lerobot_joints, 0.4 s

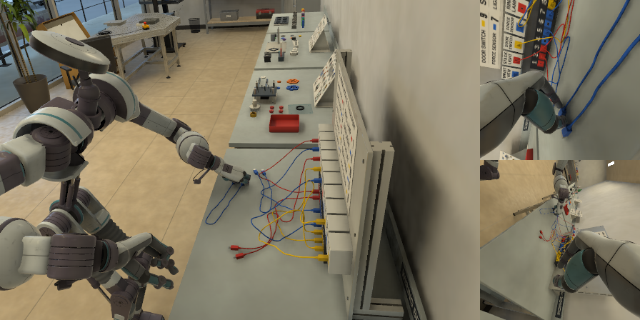R joints 92 107 -71 109 143 -55 -116, 535 -566 1142, 64 4 -76, 1 100 6, 8, tips 21 38 153, 23 79 155, 8 54 93. L joints 45 47 -50 132 -7 -94 26, 586 244 870, 23 60 -77, -96 29 -6, 9, tips 21 -37 153, 23 -79 155, 9 -54 93. Torso joints 482. Base. Camera 837 -1181 1830, -15 85 -50, 99 14 -6
{"right_j1.pos": 92.4, "right_j2.pos": 106.6, "right_j3.pos": -71.1, "right_j4.pos": 109.0, "right_j5.pos": 142.6, "right_j6.pos": -54.6, "right_j7.pos": -116.0, "right_grip.pos": 7, "right_thumb_x.pos": 21.0, "right_thumb_y.pos": 37.8, "right_thumb_z.pos": 153.5, "right_index_x.pos": 23.2, "right_index_y.pos": 78.7, "right_index_z.pos": 155.1, "right_middle_x.pos": 8.4, "right_middle_y.pos": 53.9, "right_middle_z.pos": 93.1, "left_j1.pos": 45.3, "left_j2.pos": 46.8, "left_j3.pos": -50.2, "left_j4.pos": 131.6, "left_j5.pos": -6.5, "left_j6.pos": -94.0, "left_j7.pos": 26.0, "left_grip.pos": 7, "left_thumb_x.pos": 20.7, "left_thumb_y.pos": -37.4, "left_thumb_z.pos": 153.0, "left_index_x.pos": 23.5, "left_index_y.pos": -79.0, "left_index_z.pos": 154.7, "left_middle_x.pos": 8.8, "left_middle_y.pos": -54.2, "left_middle_z.pos": 92.7, "t1.pos": 482.2, "forward.pos": 0.0, "left.pos": 0.0, "turn_left.pos": 0.0}

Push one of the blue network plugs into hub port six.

{"right_j1.pos": 92.4, "right_j2.pos": 106.6, "right_j3.pos": -71.1, "right_j4.pos": 109.0, "right_j5.pos": 142.6, "right_j6.pos": -54.6, "right_j7.pos": -116.0, "right_grip.pos": 7, "right_thumb_x.pos": 21.1, "right_thumb_y.pos": 37.6, "right_thumb_z.pos": 153.5, "right_index_x.pos": 23.4, "right_index_y.pos": 78.6, "right_index_z.pos": 155.0, "right_middle_x.pos": 8.3, "right_middle_y.pos": 54.2, "right_middle_z.pos": 92.7, "left_j1.pos": 45.2, "left_j2.pos": 46.8, "left_j3.pos": -50.2, "left_j4.pos": 131.5, "left_j5.pos": -6.5, "left_j6.pos": -93.9, "left_j7.pos": 26.1, "left_grip.pos": 2, "left_thumb_x.pos": 21.0, "left_thumb_y.pos": -40.9, "left_thumb_z.pos": 153.0, "left_index_x.pos": 23.5, "left_index_y.pos": -75.5, "left_index_z.pos": 154.7, "left_middle_x.pos": 8.7, "left_middle_y.pos": -54.6, "left_middle_z.pos": 92.2, "t1.pos": 482.2, "forward.pos": 0.0, "left.pos": 0.1, "turn_left.pos": 0.0}
